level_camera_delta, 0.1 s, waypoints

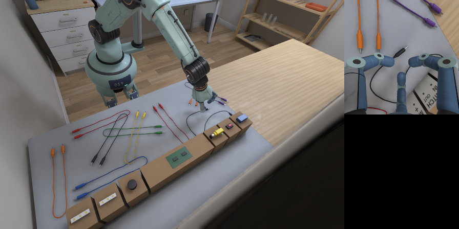R 202 581 543, 35 93 14, 71 -16 -68, 30, tips 0 -23 133, 20 12 133, -20 11 133. Base. Camera 636, 5 78 63, 100 -6 0

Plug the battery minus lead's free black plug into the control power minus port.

R518510503497532527501t500500500i500500500m500500500 B500500500
